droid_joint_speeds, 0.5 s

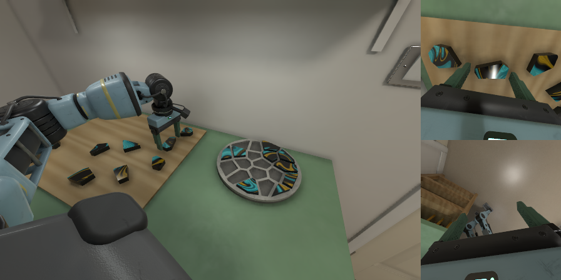R joints 72 115 -30 129 -67 87 -126, 307 -459 142, 0 0 -100, -50 -87 0, 110. L joints 107 76 -71 96 -93 95 -63, 481 496 35, 0 0 -100, -99 -13 0, 86. Torso joints 328. Base. Head 40 38. Camera 205 56 421, 60 51 -61, 64 -77 0

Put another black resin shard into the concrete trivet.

[0.00, 0.00, 0.00, 0.00, 0.00, 0.00, 0.00, 0.00, 0.00, 0.00, 0.00, 0.00, 0.00, 0.00, 0.00, 0.44, 0.000, 0.000, 0.000, 0.000, 0.00, 0.00]
